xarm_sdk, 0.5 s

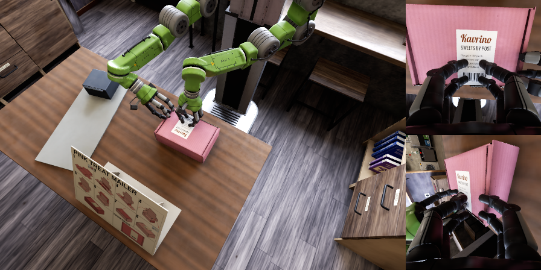R 529 -118 104, -1 81 -59, 1 -59 -81, 20, tips 19 -18 147, 18 18 146, -18 18 146, -18 -18 146. L 512 -25 94, 21 0 -98, 1 -100 0, 19, tips 18 17 147, 18 -17 147, -18 -17 147, -18 18 147. Base. Camera 913 230 880, -42 -19 -89, -47 88 3
right.set_servo_cartesian([529.5, -118.3, 103.8, -126.1, -0.1, 0.7])
right.set_gripper_position(133)
right.move_thumb(18.5, -17.9, 147.1)
right.move_index(18.4, 17.8, 146.3)
right.move_middle(-18.4, 17.7, 146.3)
right.move_ring(-18.4, -17.7, 146.5)
left.set_servo_cartesian([512.3, -25.4, 93.7, 179.9, -12.1, 0.4])
left.set_gripper_position(128)
left.move_thumb(18.2, 17.5, 146.9)
left.move_index(18.4, -17.5, 146.6)
left.move_middle(-18.4, -16.9, 146.7)
left.move_ring(-18.4, 17.6, 146.7)
base.move(0.0, 0.0, 0.0)

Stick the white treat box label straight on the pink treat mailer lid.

right.set_servo_cartesian([529.6, -118.8, 98.9, -126.0, 0.0, 0.7])
right.set_gripper_position(215)
right.move_index(18.4, 30.3, 148.7)
right.move_middle(-18.4, 30.3, 148.7)
right.move_ring(-18.4, -18.1, 146.6)
left.set_servo_cartesian([508.9, -25.5, 100.2, 180.2, -11.8, 0.3])
left.set_gripper_position(271)
left.move_thumb(18.2, 27.5, 146.9)
left.move_index(18.4, -28.5, 146.6)
left.move_middle(-18.4, -28.6, 146.9)
left.move_ring(-18.4, 28.0, 146.8)
base.move(0.0, -0.2, 0.0)
